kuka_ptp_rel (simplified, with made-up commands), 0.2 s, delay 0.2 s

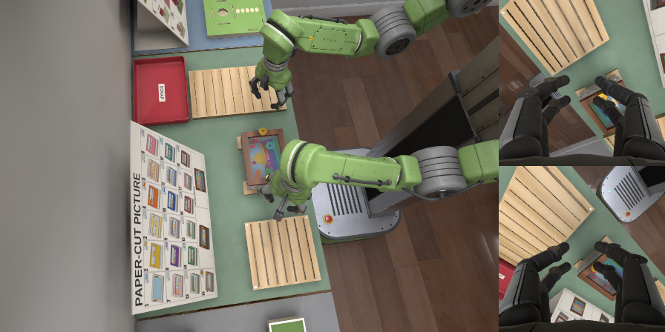R joints -8 -15 52 73 123 144 -4, 460 -145 146, -1 0 -100, -71 71 1, 37, tips 18 -26 147, 18 27 146, -18 26 147, -18 -26 147. L joints -5 -13 49 74 123 144 -84, 471 161 145, 0 0 -100, 84 -55 0, 37, tips 18 27 147, 18 -26 147, -18 -26 147, -18 27 147. Torso joints 814. Base. Camera 624 349 941, -9 -34 -94, -99 13 5

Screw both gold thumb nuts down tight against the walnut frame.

R: PTP_REL {A1 3.65, A2 -2.60, A3 5.29, A4 -1.51, A5 -2.52, A6 2.91, A7 -6.14}
L: PTP_REL {A1 3.24, A2 -3.53, A3 5.48, A4 -0.76, A5 -2.52, A6 2.94, A7 -5.75}
L: GRIP(37.0)
